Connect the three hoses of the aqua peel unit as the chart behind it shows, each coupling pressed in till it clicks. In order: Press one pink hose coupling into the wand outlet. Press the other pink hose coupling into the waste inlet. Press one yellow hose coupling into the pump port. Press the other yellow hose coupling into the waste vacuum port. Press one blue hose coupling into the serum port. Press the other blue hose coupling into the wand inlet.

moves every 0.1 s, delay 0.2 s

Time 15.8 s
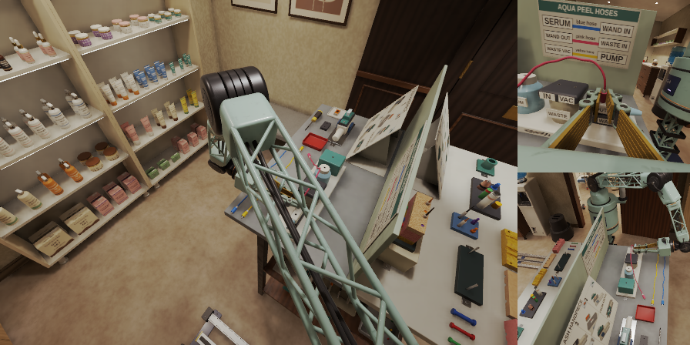C548 R536673374586516451451500413013e487559358

R500503500
R500501500500501501513
hold
hold
R500500500
hold
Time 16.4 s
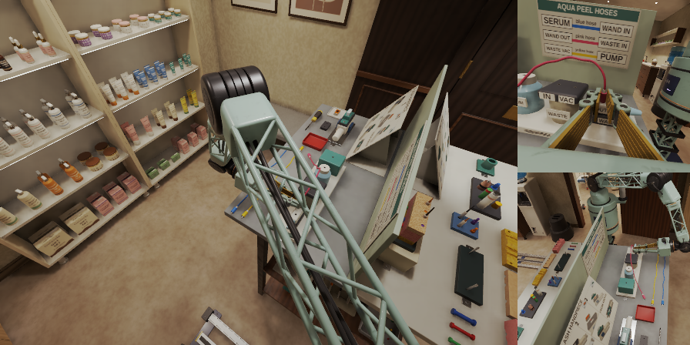C548 R536673374585516451450500413025e488559358

hold
R499500501
R494499503
R488498507
R482495515501500501500
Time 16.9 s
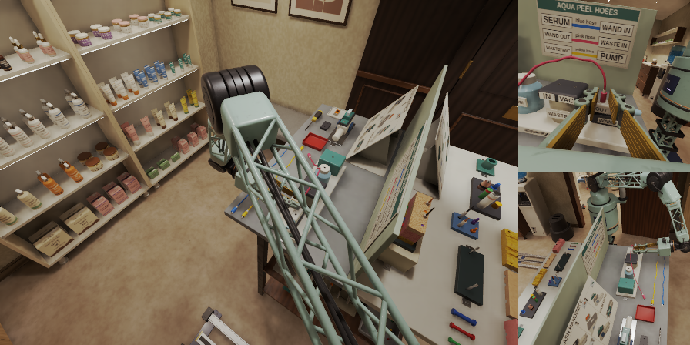C548 R535673375585517451450500413026e487559357

R480492522501501502500
R485489530503505505500
R492489536506509509500
R501488537508511512500
R506490533509511512500
